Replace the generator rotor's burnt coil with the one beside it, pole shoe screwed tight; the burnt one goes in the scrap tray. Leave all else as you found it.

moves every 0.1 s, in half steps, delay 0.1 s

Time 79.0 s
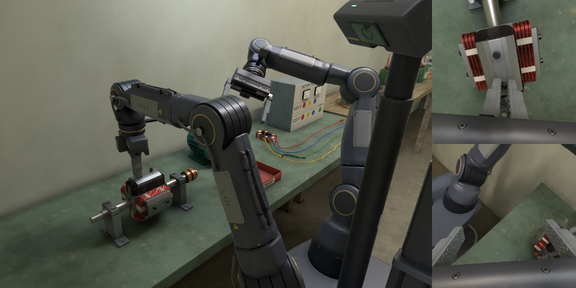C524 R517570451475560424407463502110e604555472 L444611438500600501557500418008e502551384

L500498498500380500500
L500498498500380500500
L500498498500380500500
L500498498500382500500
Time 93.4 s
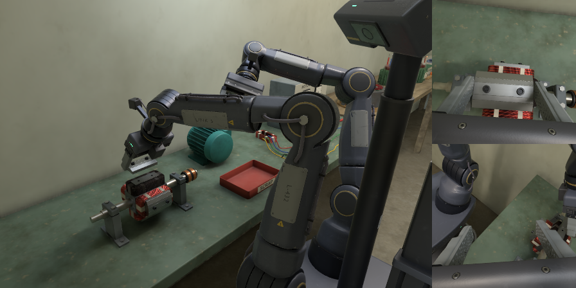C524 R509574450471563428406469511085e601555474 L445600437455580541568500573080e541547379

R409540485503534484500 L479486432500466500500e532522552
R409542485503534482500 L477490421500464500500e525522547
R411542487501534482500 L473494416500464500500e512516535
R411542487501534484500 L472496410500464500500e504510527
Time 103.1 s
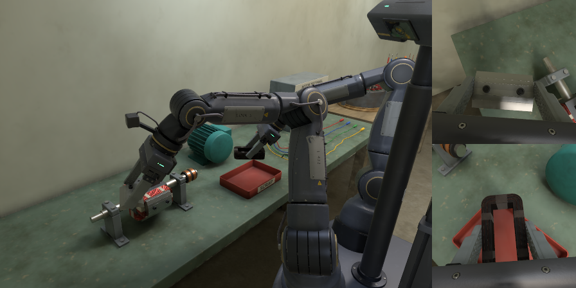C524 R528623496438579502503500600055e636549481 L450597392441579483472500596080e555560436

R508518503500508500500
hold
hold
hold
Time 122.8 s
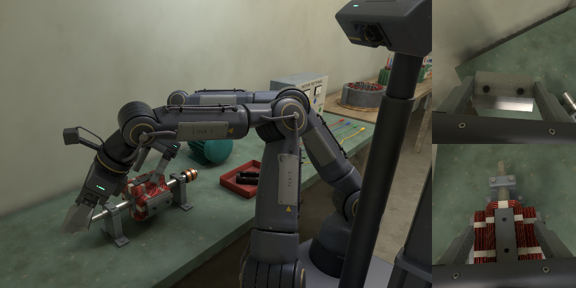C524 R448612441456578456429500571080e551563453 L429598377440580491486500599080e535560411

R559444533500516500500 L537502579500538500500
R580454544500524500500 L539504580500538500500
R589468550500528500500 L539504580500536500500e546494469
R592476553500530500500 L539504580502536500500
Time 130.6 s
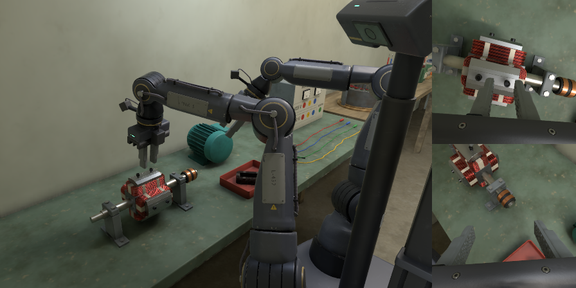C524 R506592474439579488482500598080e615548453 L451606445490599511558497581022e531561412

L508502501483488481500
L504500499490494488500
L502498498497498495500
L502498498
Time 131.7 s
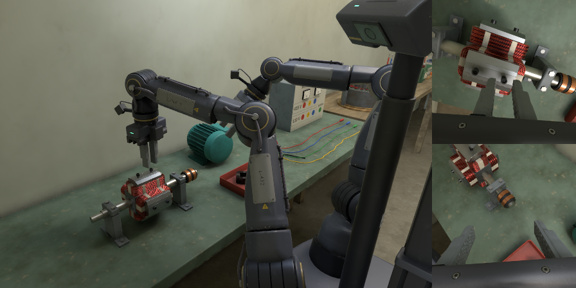C524 R506592474439579488482500598080e615548453 L452607446501600500552500585022e522565417

hold
L501508496
L501518494502498502500
L501524496
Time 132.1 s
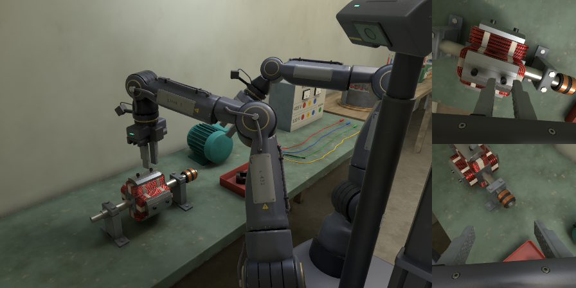C524 R506592474439579488482500598080e615548453 L452608446501600500552500585022e523565417

L500520498500496502500
L500514498
L500504498
hold
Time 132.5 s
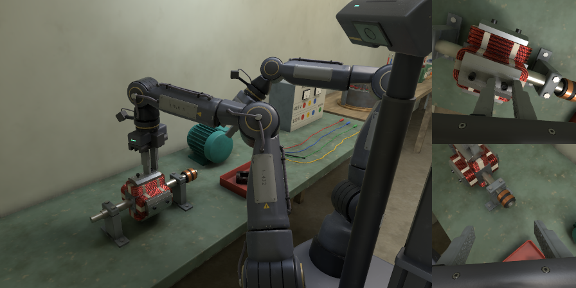C524 R506592474439579488482500598080e615548453 L452612446499600500550500586022e524565418

hold
L500498498500500500478
hold
hold
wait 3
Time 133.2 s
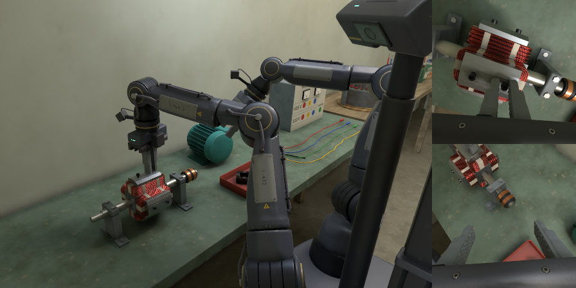C524 R506592474439579488482500598080e615548453 L452612446500600500550500586009e524565418

L500500498500508500500
L500500498500548500500e495494491
L500500498500592500500
L500500498500616500500
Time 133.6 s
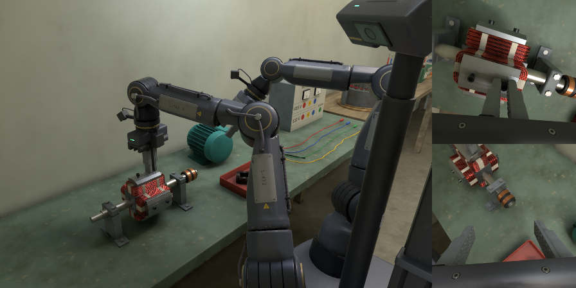C524 R506592474439579488482500598080e615548453 L452612446500600500561500579008e524565417

L500500498500620500500
L500500498500622500500e485478469
L500500498500622500500
L500500498500620500500
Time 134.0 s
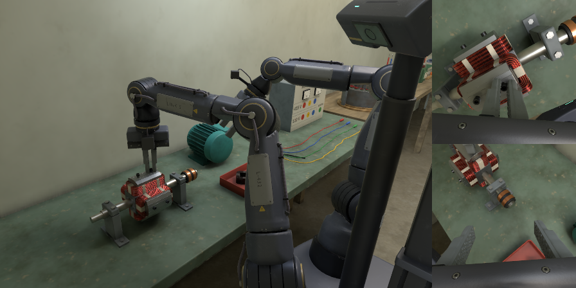C524 R506592474439579488482500598080e615548453 L452612446499600500600501506008e522560410

L500500498500620500500
L500500498500622500500e479484470
L500500498500622500500
L500500498500622500500
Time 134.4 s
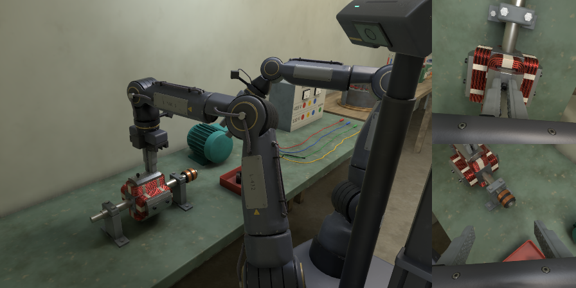C524 R506592474439579488482500598080e615548453 L452612446499600500570500429008e518556403

L500500498500622500500
L500500498500620500500e478492476
L500500498500620500500
L500500498498622500500
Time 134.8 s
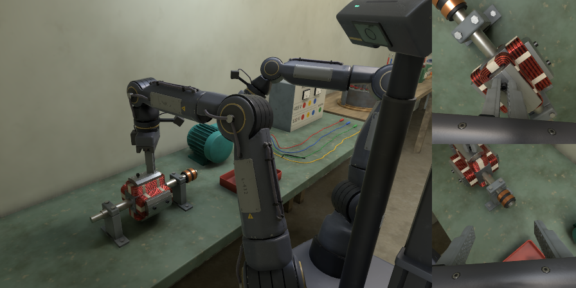C524 R506592474439579488482500598080e615548453 L452612446500600500492500400008e513553396

L500500498498620500500
L500500498500620500500
L500500498500620500500e481498480
L500500498500622500500
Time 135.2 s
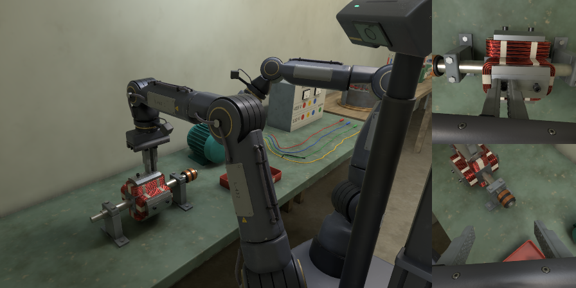C524 R506592474439579488482500598080e615548453 L452612446500600500419500442008e508552391

L500500498500618500500
L500500498500620500500
L500500498500620500500e484500485
L500500498500622500500
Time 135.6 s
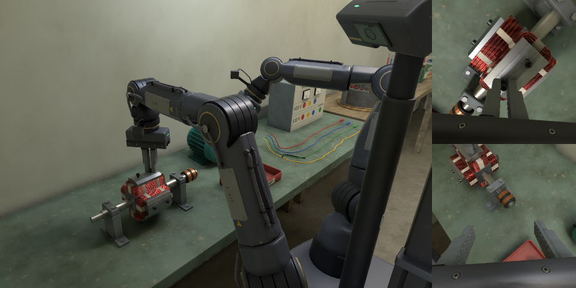C524 R506592474439579488482500598080e615548453 L452612446500600500403500524008e504552387

L500500498500620500500
L500500498500622500500
L500500498500620500500
L500500498500622500500
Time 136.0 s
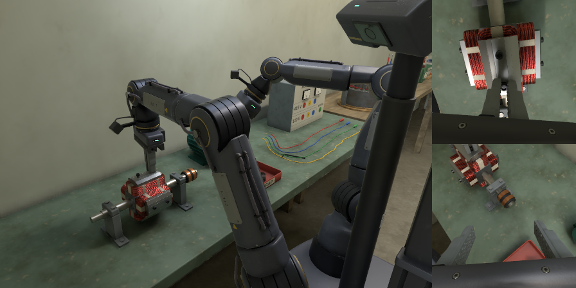C524 R506592474439579488482500598080e615548453 L452612446500600500456500590008e500552384

L500500498500622500500e487504492
L500500498500622500500
L500500498500612500510
L500500498500572500509
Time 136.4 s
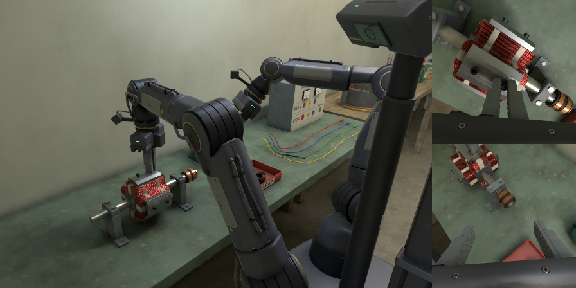C524 R506592474439579488482500598080e615548453 L452612446500600500540500592008e497553381

hold
hold
L500500498500500500500
hold
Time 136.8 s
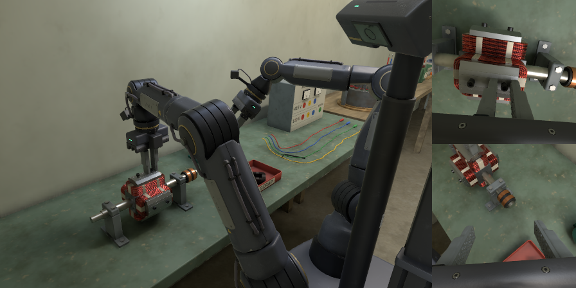C524 R505592474439579488482500598080e615548453 L452612446500600500567500575017e496553381

hold
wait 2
L502498498500452500500
L502498498500404500500
L502498498500380500500e520494514
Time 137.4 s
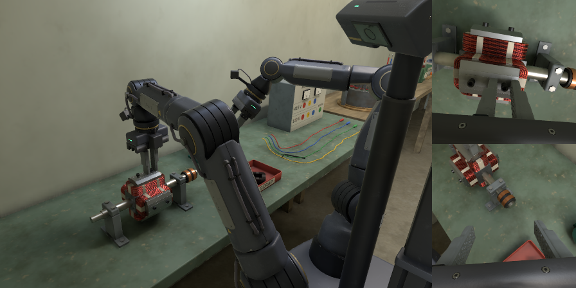C524 R505592474439579488482500598080e615548453 L452612446500600500558500581017e496553381

L500500498500378500500
L502498498500378500500
L500498498500378500500
L500498500500378502500
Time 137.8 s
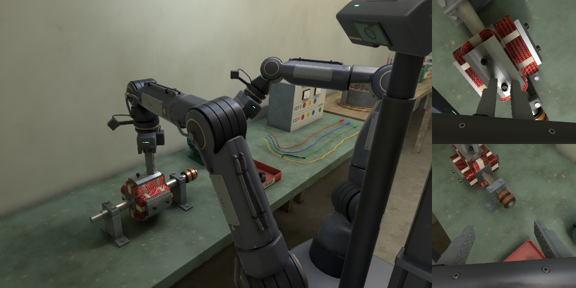C524 R506592474439579488482500598080e615548453 L452612446500600500476500597017e499552383

L500498500500378502500e521500520
L502498498500380500500
L502498498500378500500
L502498498500378500500
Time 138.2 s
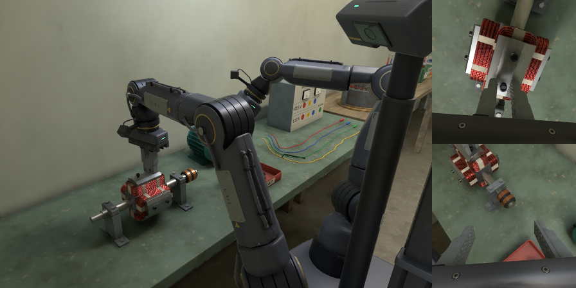C524 R506592474439579488482500598080e615548453 L452612446500600500411500545017e503552386

L502500498502382500500e523500522
L500500498502378500500
L500498498500378500500
L500498498500378500500
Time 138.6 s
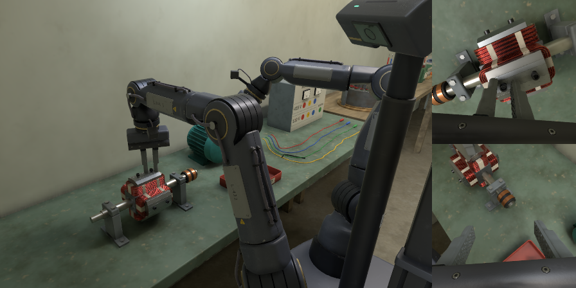C524 R506592474439579488482500598080e615548453 L452612446500600500408500461017e508552390

L502498498500378500500
L502498498500380500500e523506528
L502498500500378500500
L500498500500380500500
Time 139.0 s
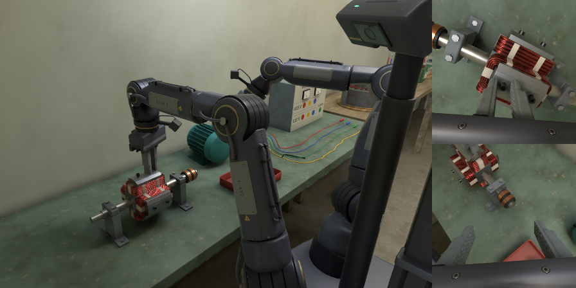C524 R506592474439579488482500598080e615548453 L452612446500600500470500405017e512553395

L500500498502380500500
L500500498502380500500e525514533
L502498498500378500500
L502498498500378500500
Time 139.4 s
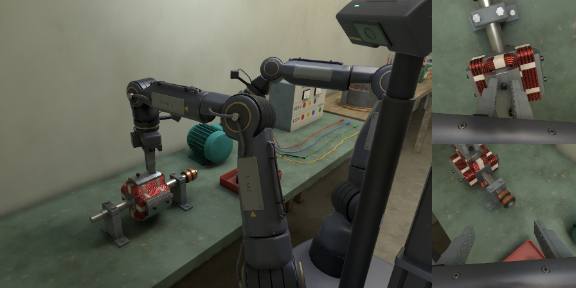C524 R506592474439579488482500598080e615548453 L452612446500600500552500415017e517555401

L500498498500380500500
L500500498500382500500
L500498498500380500500e517524540
L502498498502378500500
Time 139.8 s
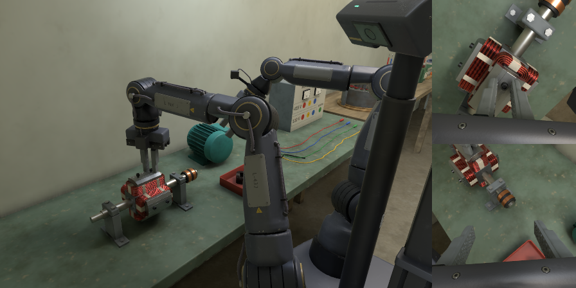C524 R506592474439579488482500598080e615548453 L452612446500600500599500484017e520558408

L500498498502380500500
L500500498500380500500
L500500498500390500483
L500500498500430500500e506520523
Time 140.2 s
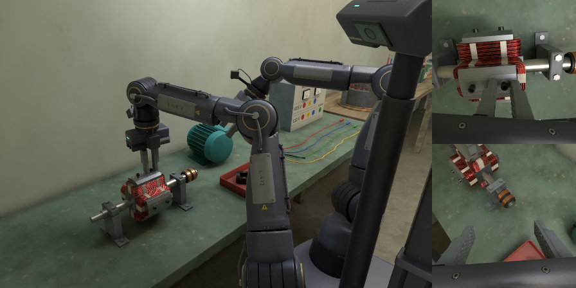C524 R506592474439579488482500598080e615548453 L452612446500600500575500566017e524563415

L501498496500472500500
hold
hold
hold
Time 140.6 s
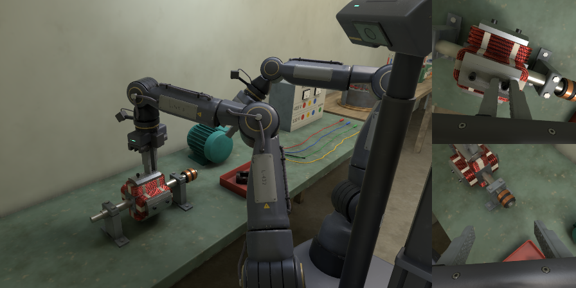C524 R506592474439579488482500598080e615548453 L452612446500600500551500586009e524566418

L500498498500508500500
L500500498500548500500
L500500498500592500500
L500500498500616500500
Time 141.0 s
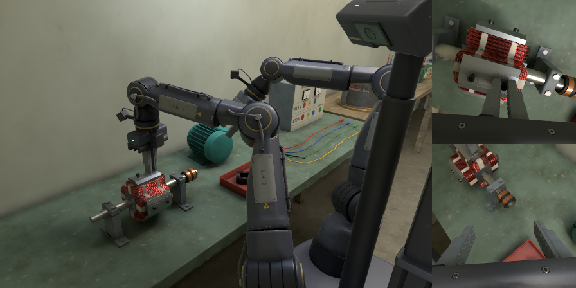C524 R506592474439579488482500598080e615548453 L452612446500600500561500579008e524565417

L500500498500622500500e487478469
L500500498500620500500
L500500498500622500500
L500500498500620500500
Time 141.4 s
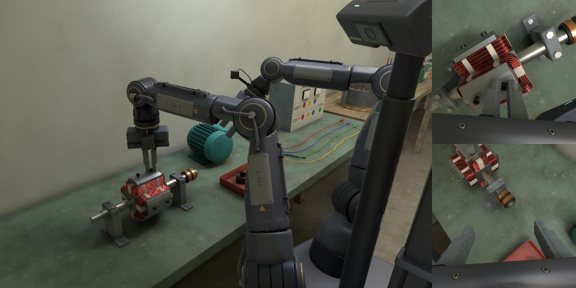C524 R506592474439579488482500598080e615548453 L452612446500600500600500507008e522560410

L500500498500620500500
L500500498500622500500e481484468
L500500498500622500500
L500500498500620500500
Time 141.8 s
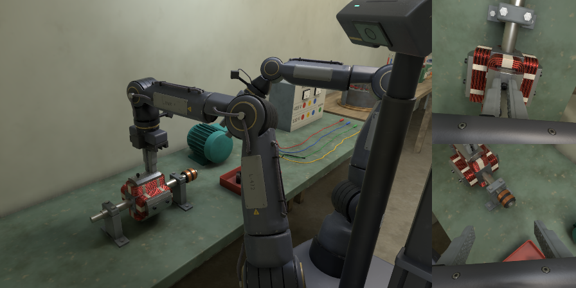C524 R506592474439579488482500598080e615548453 L452612446500600500570500429008e518556403

L500500498500622500500
L500500498500618500500e480494476
L500500498500620500500
L500500498500622500500
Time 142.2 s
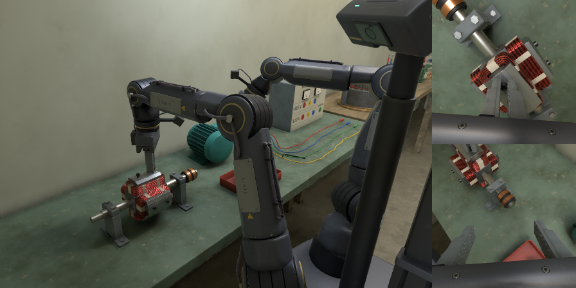C524 R506592474439579488482500598080e615548453 L452612446499600500492500400008e513553396

L500500498500622500500
L500500498500622500500
L500500498500622500500e481498482
L500500498500618500500
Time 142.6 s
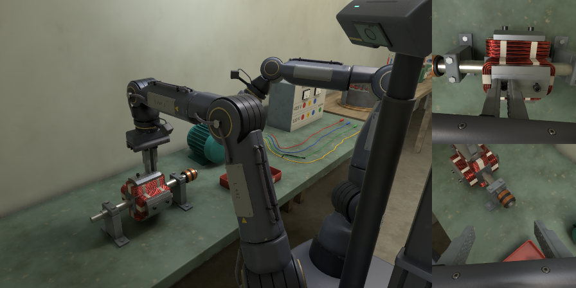C524 R506592474439579488482500598080e615548453 L452612446500600500418500443008e508552391

L500500498500620500500
L500500498500622500500
L500500498500622502500
L500500498500620502500e486500487
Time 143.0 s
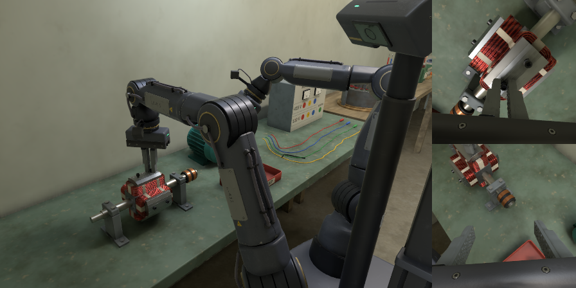C524 R506592474439579488482500598080e615548453 L452612446500600500403500525008e504552387

L500500498500620500500
L500500498500620500500
L500500498500622500500
L500500498500622500500
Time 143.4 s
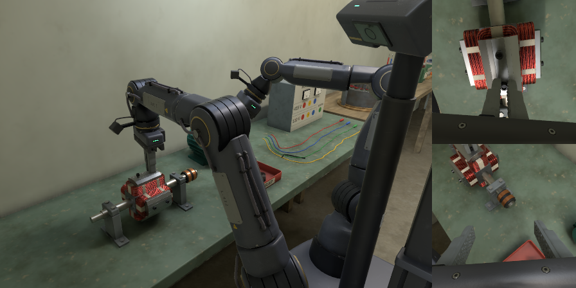C524 R506592474439579488482500598080e615548453 L452612446500600500456500590008e500552384

L500500498500622500500
L500500498500620502500e489502492
L500500498500614502510
L500500498500574500509
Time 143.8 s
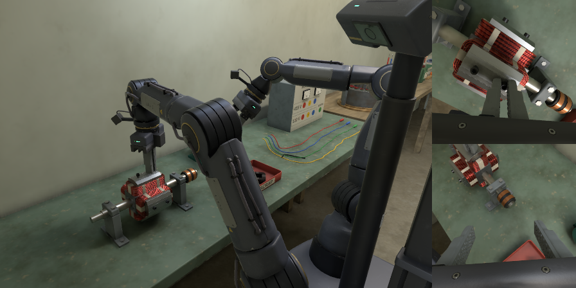C524 R506592474439579488482500598080e615548453 L452612446500600500539500592008e497553381

hold
L500500498500504500500
hold
hold
